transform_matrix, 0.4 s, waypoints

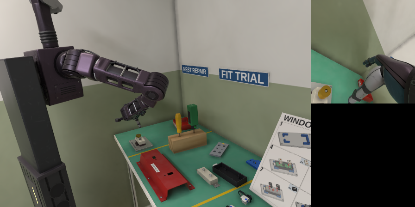R 401 -95 154, 51 19 -84, 67 52 53, 81, tips 13 -11 103, 20 89 104, 5 90 105, -9 34 56, -18 33 50. Base. Camera -312 -929 549, 68 67 -28, 67 -73 -11
matrix: -0.529 0.675 0.514 0.401 0.837 0.515 0.186 -0.095 -0.140 0.529 -0.837 0.154; gripper: 0.081; thumb: 0.013 -0.011 0.103; index: 0.020 0.089 0.104; middle: 0.005 0.090 0.105; ring: -0.009 0.034 0.056; little: -0.018 0.033 0.050
base: 0.000 0.000 0.000

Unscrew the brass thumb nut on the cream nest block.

matrix: -0.509 0.710 0.487 0.400 0.853 0.490 0.177 -0.094 -0.113 0.505 -0.855 0.151; gripper: 0.073; thumb: 0.013 -0.002 0.104; index: 0.020 0.077 0.105; middle: 0.005 0.080 0.105
